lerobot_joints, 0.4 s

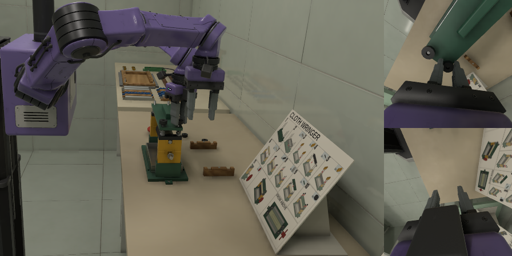R joints 152 51 38 102 -23 -104 -24, 478 -299 302, 0 0 -100, 100 -1 0, 46. L joints 111 6 77 83 -37 -99 43, 465 -64 209, 0 0 -100, 87 50 0, 25. Torso joints 756. Base. Camera 236 -1285 605, 21 92 -32, 98 -19 8
{"right_j1.pos": 152.2, "right_j2.pos": 50.7, "right_j3.pos": 37.9, "right_j4.pos": 101.8, "right_j5.pos": -23.2, "right_j6.pos": -104.5, "right_j7.pos": -24.1, "right_grip.pos": 49, "left_j1.pos": 111.3, "left_j2.pos": 5.9, "left_j3.pos": 76.7, "left_j4.pos": 83.2, "left_j5.pos": -36.9, "left_j6.pos": -99.1, "left_j7.pos": 43.5, "left_grip.pos": 26, "t1.pos": 756.0, "forward.pos": 0.0, "left.pos": 0.0, "turn_left.pos": 0.0}

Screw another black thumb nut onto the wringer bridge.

{"right_j1.pos": 152.2, "right_j2.pos": 50.7, "right_j3.pos": 37.9, "right_j4.pos": 101.8, "right_j5.pos": -23.3, "right_j6.pos": -104.4, "right_j7.pos": -24.2, "right_grip.pos": 49, "left_j1.pos": 103.6, "left_j2.pos": 7.0, "left_j3.pos": 84.8, "left_j4.pos": 83.0, "left_j5.pos": -42.1, "left_j6.pos": -107.3, "left_j7.pos": 8.7, "left_grip.pos": 0, "t1.pos": 756.4, "forward.pos": -0.2, "left.pos": 0.0, "turn_left.pos": 0.0}
